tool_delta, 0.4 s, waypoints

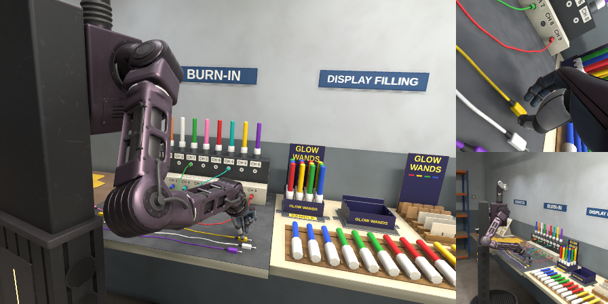R 66 394 698, 25 97 2, 23 -8 97, 20, tips 13 23 105, 20 55 105, 5 55 105, -8 33 56, -17 33 50. Base. Camera 421, 1 20 98, 100 -5 0

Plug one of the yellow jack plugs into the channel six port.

R506499513500500500501t500500500i500500500m500501500l500500499
